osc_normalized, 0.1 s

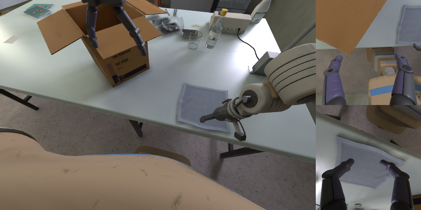R 325 -161 820, 18 6 -98, -33 94 0, 64, tips 0 -44 146, 0 37 147. L 360 198 1063, 0 0 -100, 0 -100 0, 126, tips 0 75 146, 0 -74 147. Head 14 60. Camera 96 16 1256, 48 12 -87, 24 -97 0

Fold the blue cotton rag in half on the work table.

[0.002, -0.026, 0.009, 0.013, -0.022, 0.103, 0.25, 0.000, 0.025, 0.000, 0.000, 0.000, 0.000, 0.000, 0.000, 0.000, 0.000, 0.000, 0.000, -1.00, 0.000, 0.000, 0.000, 0.000, 0.000, 0.000, 0.000, 0.000]
